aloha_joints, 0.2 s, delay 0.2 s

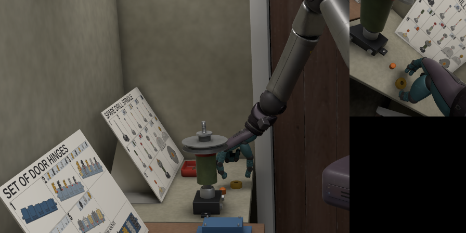R joints 14 43 6 105 72 26 -119, 556 21 43, 0 0 -100, 73 68 0, 52, tips 14 13 124, 24 80 125, 7 80 125, -10 40 66, -22 39 60. Torso joints 675. Base. Camera -562 1080 559, 78 -59 -21, -61 -79 -7
[0.248, 0.755, 0.109, 1.824, 1.263, 0.458, -2.072, 0.55, 0.014, 0.013, 0.124, 0.024, 0.080, 0.125, 0.007, 0.080, 0.125, -0.010, 0.040, 0.066, -0.022, 0.039, 0.060, 0.675, 0.000, 0.000, 0.000]

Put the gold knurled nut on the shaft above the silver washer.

[0.283, 0.821, 0.152, 1.813, 1.326, 0.418, -2.172, 0.45, 0.015, 0.021, 0.124, 0.024, 0.076, 0.125, 0.007, 0.076, 0.125, -0.010, 0.040, 0.065, -0.021, 0.039, 0.059, 0.675, 0.000, 0.000, 0.000]
